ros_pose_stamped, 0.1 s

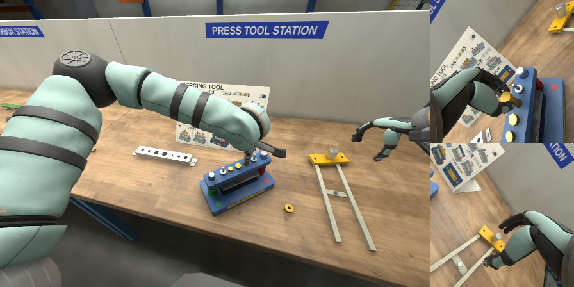R 522 -302 221, 0 1 -100, 97 26 0, 61, tips 12 3 104, 20 76 106, 5 76 106. L 475 8 169, 0 0 -100, -100 5 0, 16, tips 13 -24 104, 21 -52 105, 5 -53 105. Base. Camera 140 20 519, 71 20 -68, 24 -97 -3
right_pose: {position: {x: 0.5221, y: -0.3015, z: 0.2208}, orientation: {x: -0.607, y: -0.794, z: -0.003, w: 0.001}}
right_gripper: {position: 0.0606}
right_thumb: {thumb_x: 0.0124, thumb_y: 0.0029, thumb_z: 0.1045}
right_index: {index_x: 0.0201, index_y: 0.0760, index_z: 0.1057}
right_middle: {middle_x: 0.0049, middle_y: 0.0762, middle_z: 0.1057}
left_pose: {position: {x: 0.4752, y: 0.0085, z: 0.1691}, orientation: {x: -0.690, y: 0.724, z: -0.003, w: 0.001}}
left_gripper: {position: 0.0156}
left_thumb: {thumb_x: 0.0132, thumb_y: -0.0244, thumb_z: 0.1041}
left_index: {index_x: 0.0206, index_y: -0.0524, index_z: 0.1050}
left_middle: {middle_x: 0.0048, middle_y: -0.0527, middle_z: 0.1046}
base: {forward: 0.0000, left: 0.0000, turn_left: 0.000}

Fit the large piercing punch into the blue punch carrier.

right_pose: {position: {x: 0.5231, y: -0.3016, z: 0.2204}, orientation: {x: -0.607, y: -0.794, z: -0.002, w: 0.001}}
right_gripper: {position: 0.0605}
right_thumb: {thumb_x: 0.0123, thumb_y: 0.0024, thumb_z: 0.1045}
right_index: {index_x: 0.0202, index_y: 0.0763, index_z: 0.1058}
right_middle: {middle_x: 0.0049, middle_y: 0.0759, middle_z: 0.1057}
left_pose: {position: {x: 0.4748, y: 0.0092, z: 0.1437}, orientation: {x: -0.690, y: 0.724, z: -0.001, w: 0.000}}
left_gripper: {position: 0.0011}
left_thumb: {thumb_x: 0.0158, thumb_y: -0.0473, thumb_z: 0.0953}
left_index: {index_x: 0.0183, index_y: -0.0406, index_z: 0.1013}
left_middle: {middle_x: 0.0049, middle_y: -0.0409, middle_z: 0.1000}
base: {forward: -0.0001, left: -0.0001, turn_left: 0.000}
